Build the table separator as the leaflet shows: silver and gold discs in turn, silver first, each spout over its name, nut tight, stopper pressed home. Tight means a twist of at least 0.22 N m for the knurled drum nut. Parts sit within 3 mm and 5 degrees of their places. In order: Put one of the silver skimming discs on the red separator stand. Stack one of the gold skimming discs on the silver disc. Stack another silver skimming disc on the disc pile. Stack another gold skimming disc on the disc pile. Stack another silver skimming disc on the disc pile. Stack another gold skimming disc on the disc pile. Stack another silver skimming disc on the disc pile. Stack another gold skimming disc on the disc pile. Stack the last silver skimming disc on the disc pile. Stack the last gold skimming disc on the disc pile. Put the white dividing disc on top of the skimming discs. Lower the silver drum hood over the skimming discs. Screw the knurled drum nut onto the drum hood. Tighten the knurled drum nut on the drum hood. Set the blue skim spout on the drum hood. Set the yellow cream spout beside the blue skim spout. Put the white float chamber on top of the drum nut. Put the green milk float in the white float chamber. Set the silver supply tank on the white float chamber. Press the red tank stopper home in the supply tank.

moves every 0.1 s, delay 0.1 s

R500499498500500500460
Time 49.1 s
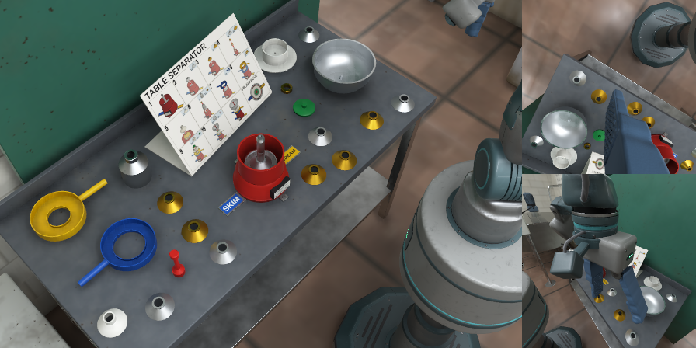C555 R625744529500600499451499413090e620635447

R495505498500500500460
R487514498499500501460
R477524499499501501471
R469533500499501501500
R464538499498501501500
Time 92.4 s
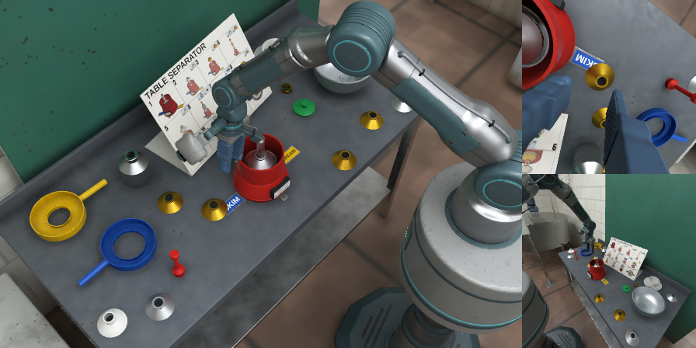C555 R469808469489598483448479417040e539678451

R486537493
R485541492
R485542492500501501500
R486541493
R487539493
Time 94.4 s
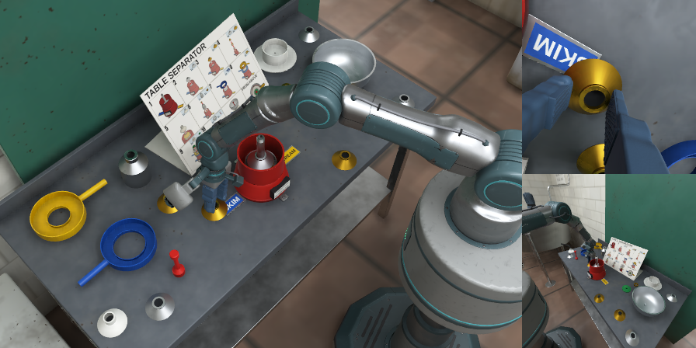C555 R456849465489598483450480416040e524716451

hold
hold
R501499500499505500500
R500499500499511500495
R499500501500516500500
R498500501500519501500
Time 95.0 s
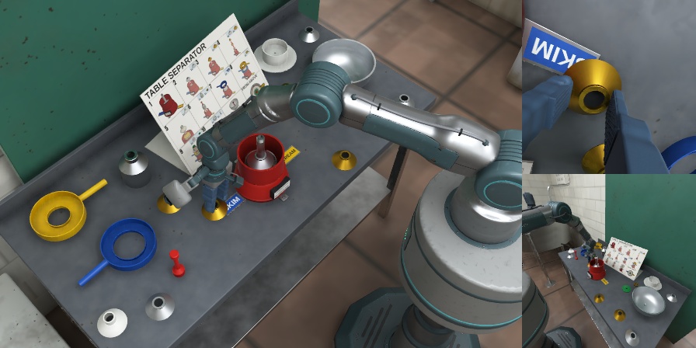C555 R456849465488598483443479420040e524716452

R499500502500517501500
R500500502500513500500
R501500501500508500500
R501500500500503500492
hold
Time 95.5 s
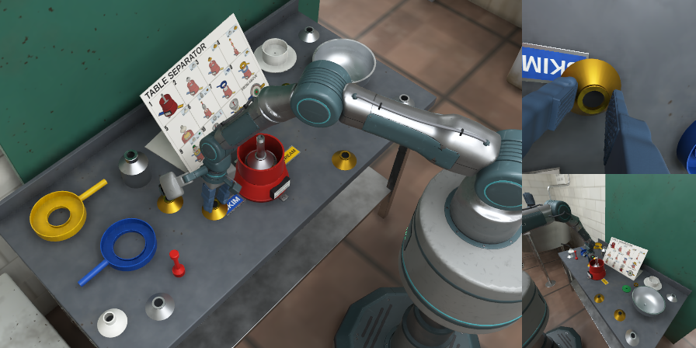C555 R455849466484598487424479438035e524714451

hold
hold
R501500499
R501497499
R501492499499499501506
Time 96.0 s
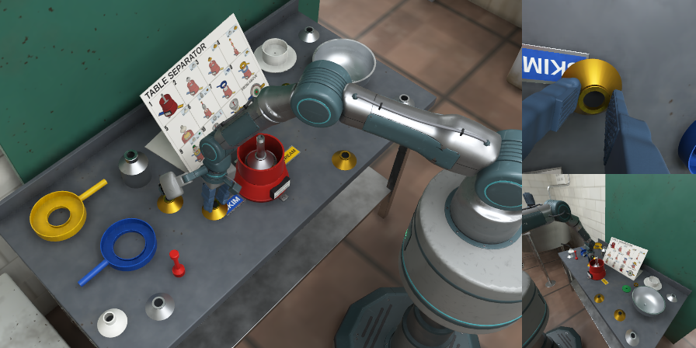C555 R455849466484598487424480439032e524714451

R503481500
R504471502500500500500
R507459504
R510452506
R512448508
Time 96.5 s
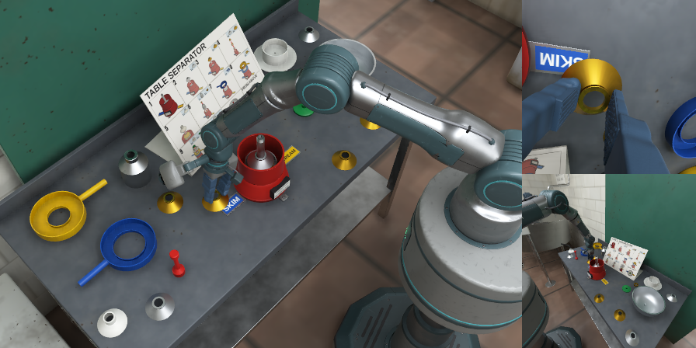C555 R457835467483598487424479438032e526704451

R513448509
R514448509
R515449510
R518450511
R520452514
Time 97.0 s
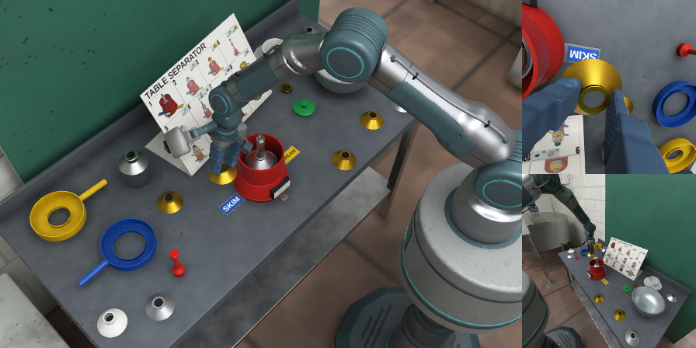C555 R464808472483598487424479438032e537681451

R524456518
R529464522
R534482526
R537499530
R536511529
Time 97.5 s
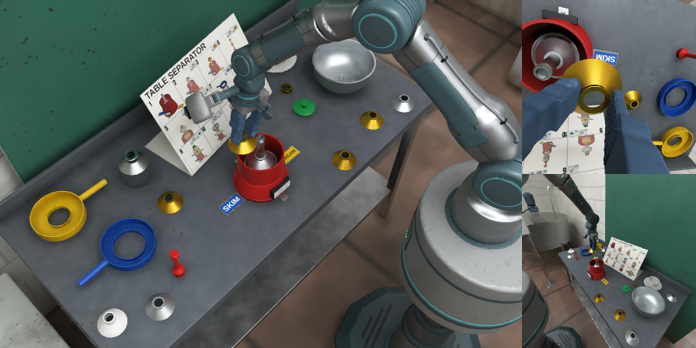C555 R479792483483598486424478438032e550666454

R531516525
R519520514
R507522504
R501514499
R500504498
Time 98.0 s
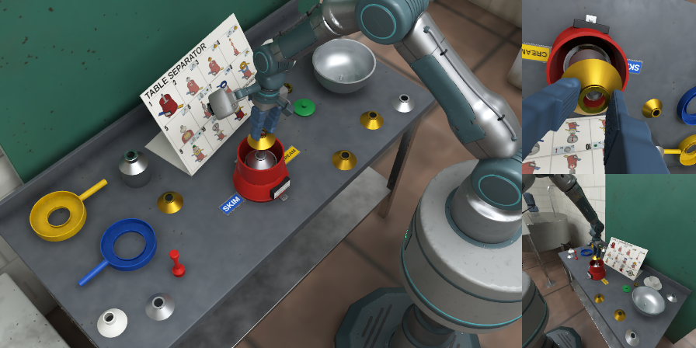C555 R489802492484598486424479438032e553669462

hold
hold
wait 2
R500499499
R499499499
hold
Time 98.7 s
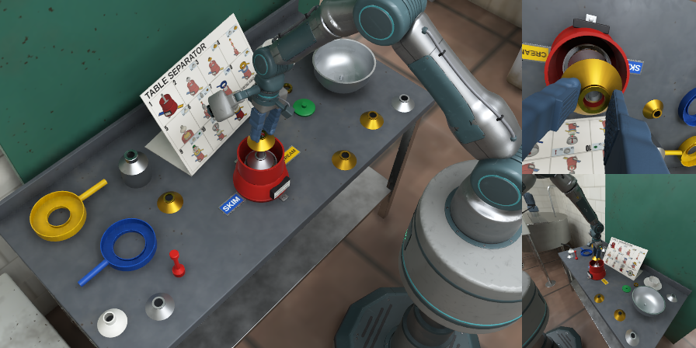C555 R489802492484598486424479438032e552669462

hold
hold
R502502498502500503500
R503506498504500505500
R502510498
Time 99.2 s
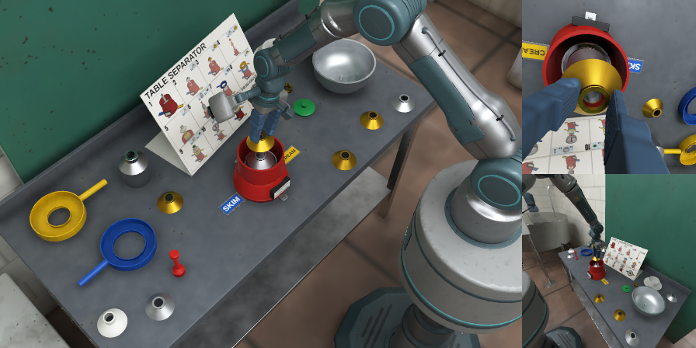C555 R489803492481597488425478438032e552669462

R501514499502500501500
R500521499503500497500
R501525499505500494500
R500527499506500494500
R500525499506500494500
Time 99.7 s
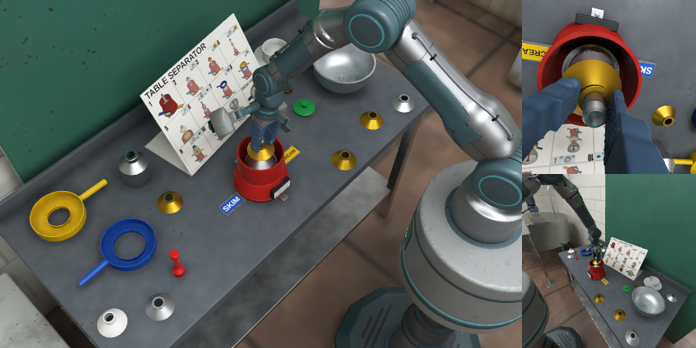C555 R489814492485599494424485437032e548674462

R501520498504500496500
R501514499502500498510
R501507499501500499508
hold
hold
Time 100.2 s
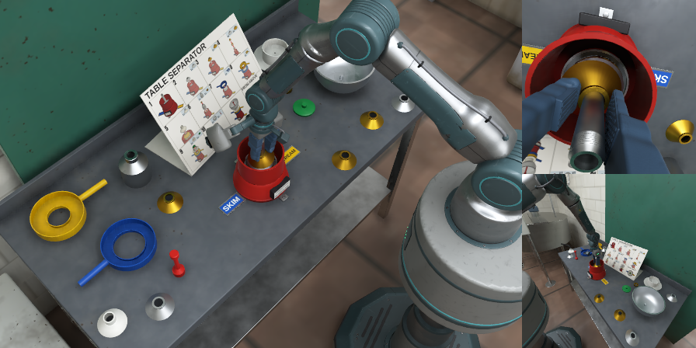C555 R489823492491600500424493436036e542681462

hold
R501499499
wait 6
R502498500
hold
hold
hold
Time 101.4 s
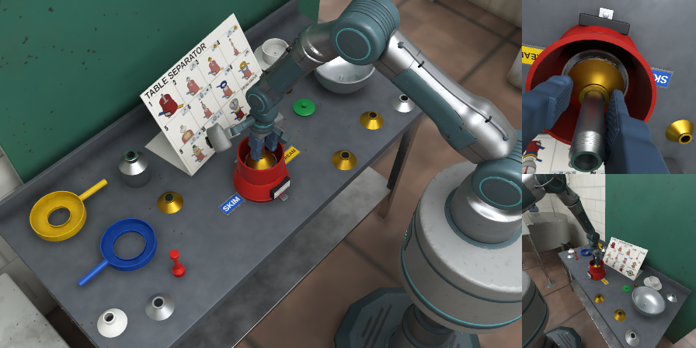C555 R490822492491600500424493436040e542681462

R499486498
R498472497
R499456497
R502449499
R511453507
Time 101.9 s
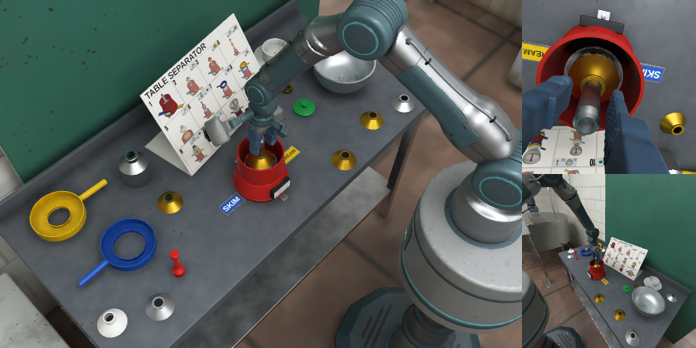C555 R489812491491600500424493436040e546674459

R524465515
R536485523499500500500
R544503528498500500500
R547513530498499501500
R546515530499498501500
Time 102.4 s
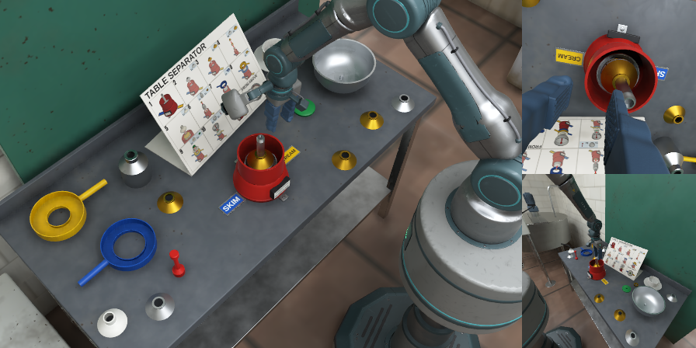C555 R503799500490600499424492436040e558663462

R547516528499498500500
R547516528499499500500
R546516528499499500500
R545517528499499500500
R545518528499499500500
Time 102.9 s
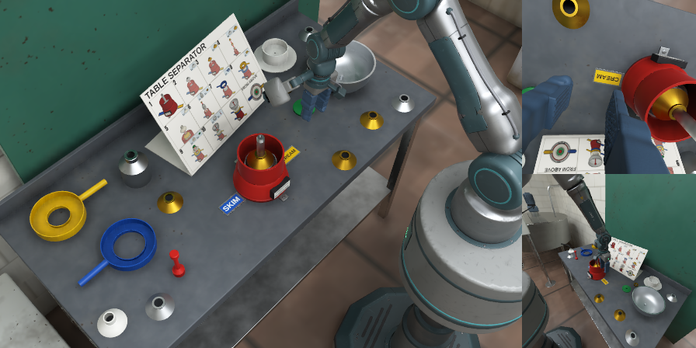C555 R527808516488599495426488434040e569666476

R545517528499499500500
R546517527499499500500
R545517527
R545518527500499500500
R545519527499499500500
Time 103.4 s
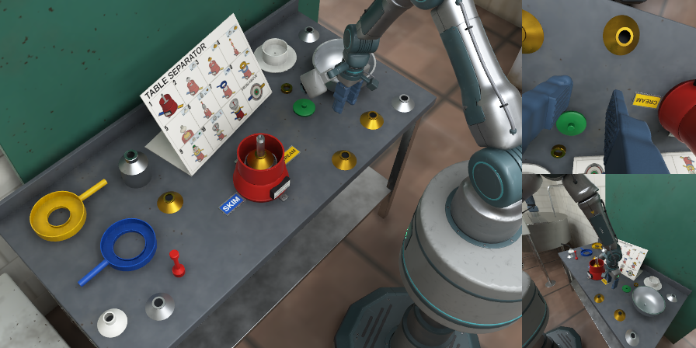C555 R551818531487599492427485433040e581673491

R545518528499499500500
R545518527499499500500
R544518527499499500500
R544519527499499500500
R544519527499499500500
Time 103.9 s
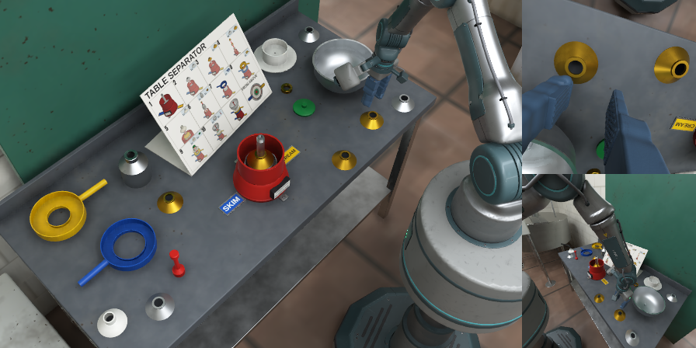C555 R575829547486598489429482432040e596685503

R545519527499499500500
R544519527499499500500
R542518525499499500500
R535515521500499500500
R527511516500499500500
